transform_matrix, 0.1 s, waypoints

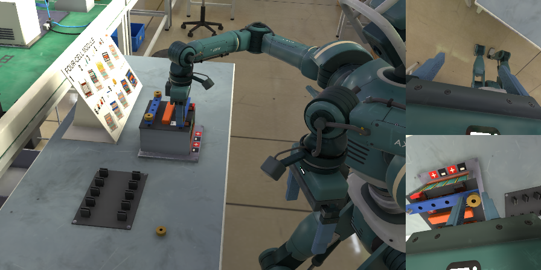R 456 -361 153, 0 0 -100, 28 96 0, 34. L 328 257 330, 0 0 -100, 0 -100 0, 110. Base. Camera 600 699 824, -17 -81 -57, -98 17 4
right matrix: -0.961 0.276 0.005 0.456 0.276 0.961 0.001 -0.361 -0.004 0.002 -1.000 0.153; gripper: 0.034
left matrix: 1.000 0.002 0.000 0.328 0.002 -1.000 0.000 0.257 0.000 0.000 -1.000 0.330; gripper: 0.110
base: 0.000 0.000 0.000

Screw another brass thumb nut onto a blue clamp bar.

right matrix: -0.951 -0.310 0.004 0.456 -0.310 0.951 0.001 -0.362 -0.004 0.000 -1.000 0.153
left matrix: 1.000 0.002 0.001 0.328 0.002 -1.000 0.000 0.257 0.001 0.000 -1.000 0.330
